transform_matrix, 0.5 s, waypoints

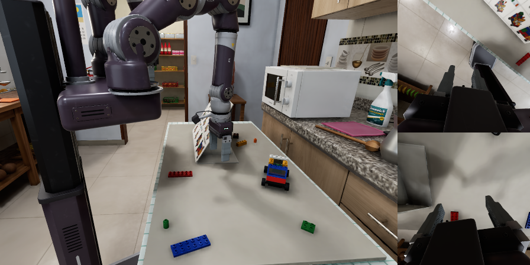R 357 -136 923, 1 0 -100, -17 -99 0, 94. L 266 362 1138, 0 0 -100, -2 -100 0, 40. Base. Camera -66 -721 1262, 47 81 -34, 87 -49 1
right matrix: 0.986 -0.169 0.005 0.357 -0.169 -0.986 -0.003 -0.136 0.006 0.002 -1.000 0.923; gripper: 0.094
left matrix: 1.000 -0.016 0.000 0.266 -0.016 -1.000 -0.003 0.362 0.000 0.003 -1.000 1.138; gripper: 0.040
base: 0.000 0.000 0.000

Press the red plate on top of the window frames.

right matrix: 0.629 -0.778 0.005 0.311 -0.778 -0.629 -0.003 -0.099 0.005 -0.002 -1.000 0.899
left matrix: 1.000 -0.007 -0.001 0.267 -0.007 -1.000 -0.005 0.361 -0.001 0.005 -1.000 1.138
